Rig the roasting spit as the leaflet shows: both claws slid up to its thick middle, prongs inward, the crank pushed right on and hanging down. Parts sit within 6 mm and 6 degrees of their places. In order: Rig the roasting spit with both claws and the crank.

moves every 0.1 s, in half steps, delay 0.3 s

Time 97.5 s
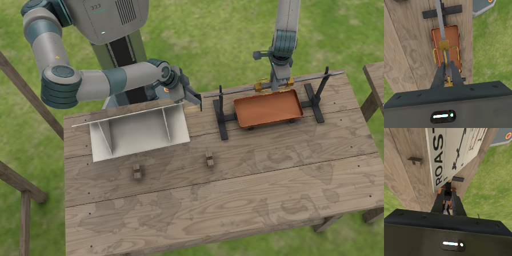C564 R488823438546588509482499598022e399718389 L563823451500600500482500598018e567740535

hold
hold
hold
R499498503
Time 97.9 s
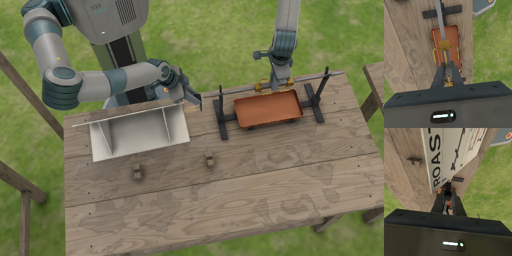C564 R488823438546588509482500598022e399718389 L563823451500600500482500598018e567740535

R506498504
R513498507498500501500e522496511
R519496506e525496514
R523496506e528496515
R529496508499500498500e528500515
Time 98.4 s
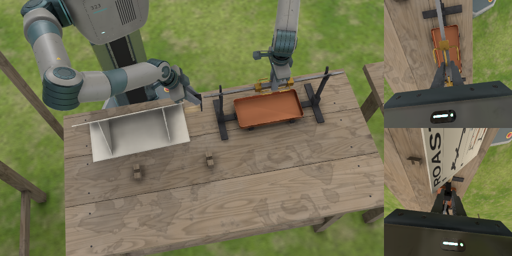C564 R489823438546588509482500598022e400718389 L563823451500600500482500598018e567740535

R530496507
R530498507
R529496508
R522498507
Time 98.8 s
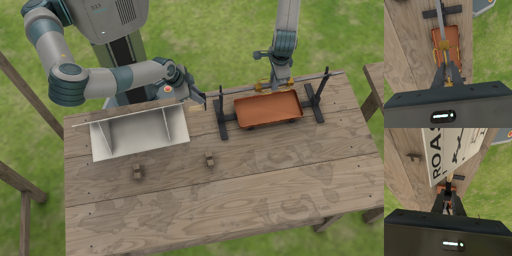C564 R494823439546588508482500598022e404718392 L563823451500600500482500598018e567740535

R513496504
hold
R501496502
hold
